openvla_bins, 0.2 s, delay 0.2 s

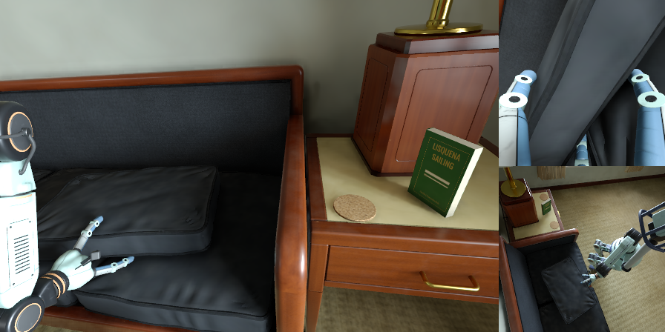R -416 232 719, 14 -21 97, 7 98 20, 142, tips 0 -82 147, 72 39 146, -69 40 148. Camera 966, -8 -85 -52

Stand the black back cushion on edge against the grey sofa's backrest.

124 126 131 134 127 123 231 128 128 128 128 128 128 127 129 128
